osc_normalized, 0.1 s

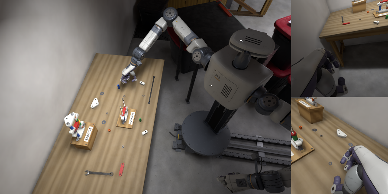R 469 -486 99, 14 36 -92, 91 -40 -2, 21, tips 17 22 107, 16 72 108, 7 44 75, -10 40 66, -22 39 60. L 430 338 139, -11 -33 -94, -92 39 -3, 16, tips 18 -26 107, 17 -68 108, 6 -44 74, -10 -40 66, -21 -39 59. Base. Camera 833 285 1157, -30 -47 -83, -81 59 -4

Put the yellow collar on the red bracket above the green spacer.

[-0.084, -0.092, -0.016, -0.008, -0.004, 0.062, 0.55, 0.000, 0.000, 0.000, 0.000, 0.000, 0.000, 0.000, 0.000, 0.000, 0.000, 0.000, 0.000, 0.000, 0.000, 0.000, 0.000, 0.000, 0.000, 0.000, 0.000, 0.000, 0.68, 0.000, 0.000, 0.000, 0.000, 0.000, 0.000, 0.000, 0.000, 0.000, 0.000, 0.000, 0.000, 0.000, 0.000, 0.000, 0.000, 0.000, 0.000]
